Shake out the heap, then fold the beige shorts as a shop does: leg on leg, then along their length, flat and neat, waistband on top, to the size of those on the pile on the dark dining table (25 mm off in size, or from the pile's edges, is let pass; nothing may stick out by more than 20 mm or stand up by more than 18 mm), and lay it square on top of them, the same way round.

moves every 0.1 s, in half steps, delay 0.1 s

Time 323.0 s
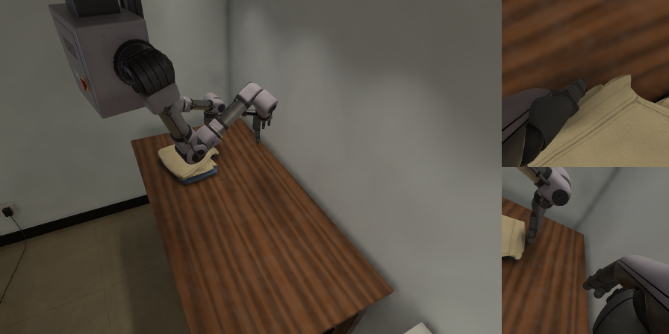C540 R514677517500600496497504600096t516488623i526606624m505606625r484606622l460602603e453658461 L442732581440562450453422460028t556396574i530360601m505347602r480355598l456377585e408650544

L501502490498484501500i500501500
L501500490500484500500i500497496
L499500491500488500500
hold
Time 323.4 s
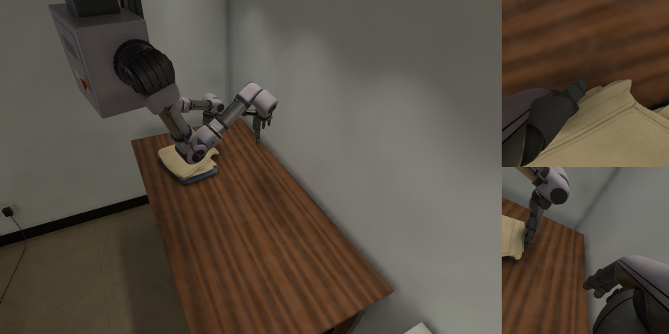C540 R514677517500600496497504600096t516488623i526606624m505606625r484606622l460602603e453658461 L442732579446562443458421455027t556396574i530361603m505347602r480355598l456377585e406652543

hold
hold
Li500501500
L499500498i500497496
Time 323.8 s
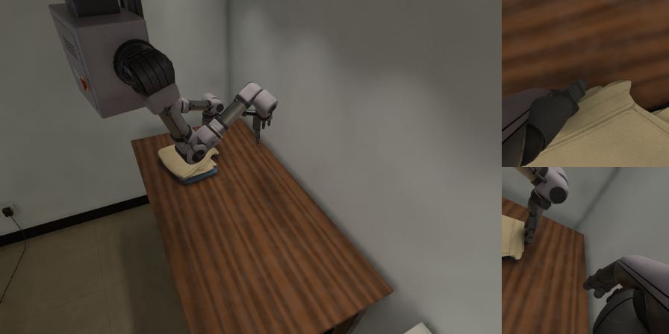C540 R514677517500600496497504600096t516488623i526606624m505606625r484606622l460602603e453658461 L442732578447562441459421454028t556396574i530360601m505347602r480355597l456377585e406652542

L498500497
L495500496
L495500496
L496500498i500501500
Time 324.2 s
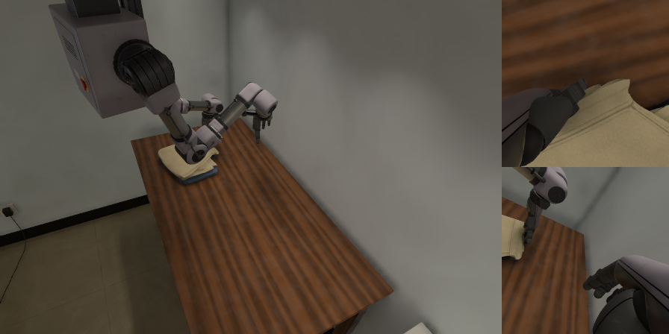C540 R514677517500600496497504600096t516488623i526606624m505606625r484606622l460602603e453658461 L441732578447562441459421454028t556396574i530359600m505347602r480355597l456377585e405652542

L498500497
L497500495i500501500
L495500496i501495494
L495500496
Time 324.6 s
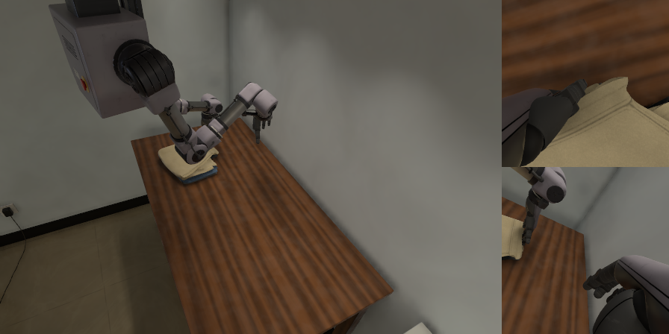C540 R514677517500600496497504600096t516488623i526606624m505606625r484606622l460602603e453658461 L441732577447562441459421454026t556396574i530363604m505347602r480355597l456377585e404653541

Li501494492
Li500496495
hold
Li500501500r500501500
hold
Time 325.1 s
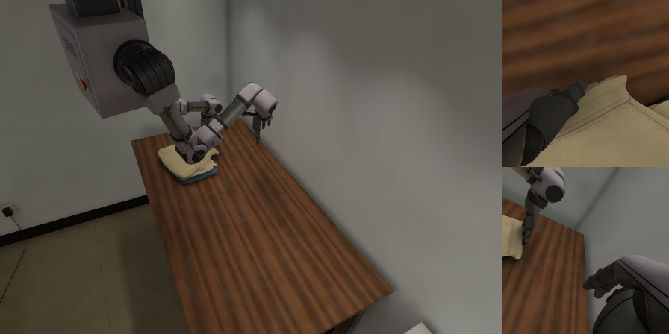C540 R514677517500600496497504600096t516488623i526606624m505606625r484606622l460602603e453658461 L440732577447562441459421454028t556396574i530360601m505347602r480355597l456377585e403654540

Li500501500
Li501495494
Li501494492
hold
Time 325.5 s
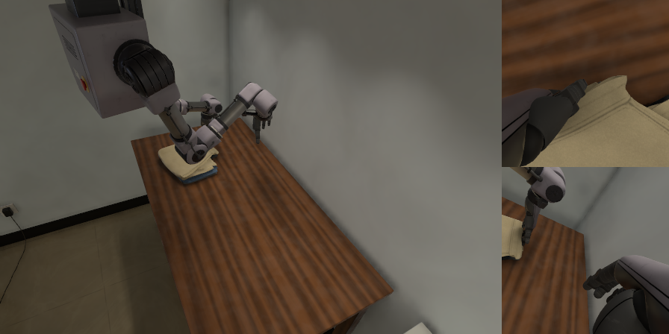C540 R514677517500600496497504600096t516488623i526606624m505606625r484606622l460602603e453658461 L440732577447562441459421454028t556396574i530359600m505347602r480356597l456377585e403654540

Li500501500
Li500501500
Li500501500
Li501495494
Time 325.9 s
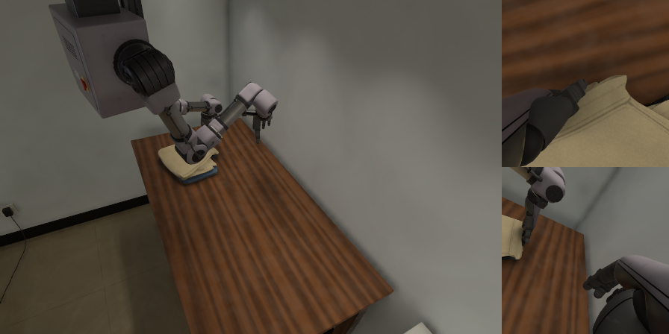C540 R514677517500600496497504600096t516488623i526606624m505606625r484606622l460602603e453658461 L440732577447562441459421454027t556396574i530362603m505347602r480356597l456377585e403654540

Li501494493
Li501495493
Li500500499
Li500500499
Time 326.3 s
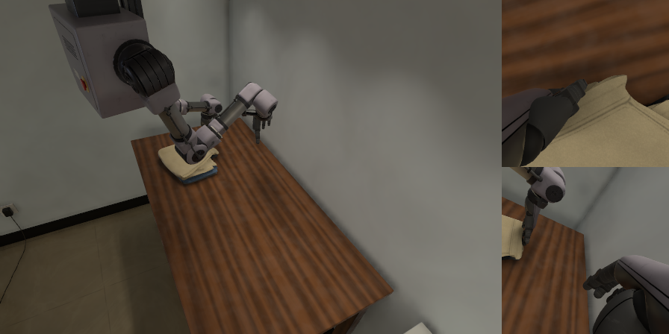C540 R514677517500600496497504600096t516488623i526606624m505606625r484606622l460602603e453658461 L440732577447562441459421454029t556396574i530358599m505347602r480356597l456377585e403654540

Li500501500
Li500497496
Li500496495
Li501495493
Li500496495
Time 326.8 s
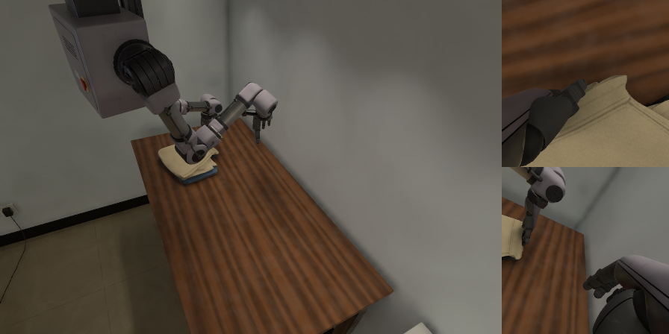C540 R514677517500600496497504600096t516488623i526606624m505606625r484606622l460602603e453658461 L440732577447562441459421454028t556396574i530359600m505347602r480356597l456377585e403654540

hold
Li500501500
hold
Li500501500
Li501495494
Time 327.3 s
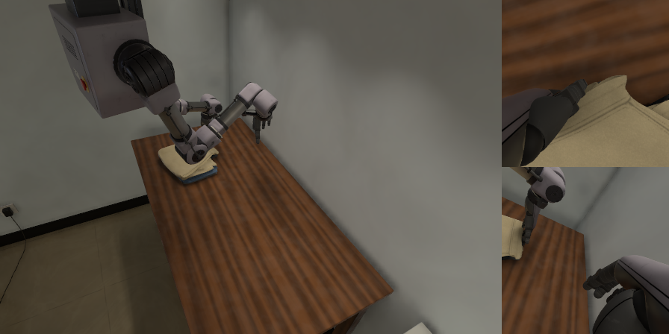C540 R514677517500600496497504600096t516488623i526606624m505606625r484606622l460602603e453658461 L440732577447562441459421454027t556396574i530361603m505347602r480356597l456377585e403654540

Li501494492
hold
Li500497496
Li500501500
hold
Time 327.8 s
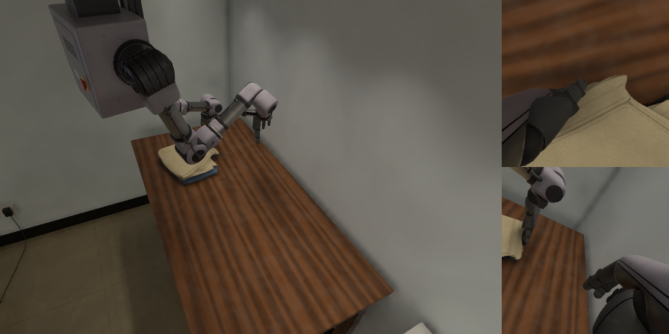C540 R514677517500600496497504600096t516488623i526606624m505606625r484606622l460602603e453658461 L440732577447562441459421454028t556396574i530359600m505347602r480356597l456377585e403654540

Li500501500
Li501496495
Li501495493
Li501494492
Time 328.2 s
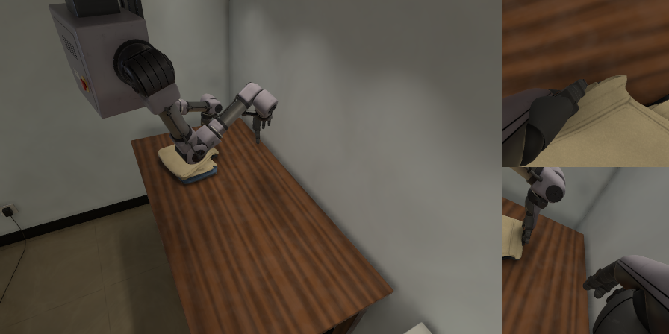C540 R514677517500600496497504600096t516488623i526606624m505606625r484606622l460602603e453658461 L440732577447562441459421454028t556396574i530360601m505347602r480356597l456377585e403654540

Li500496495
Li500501500
Li500501500
Li500501500
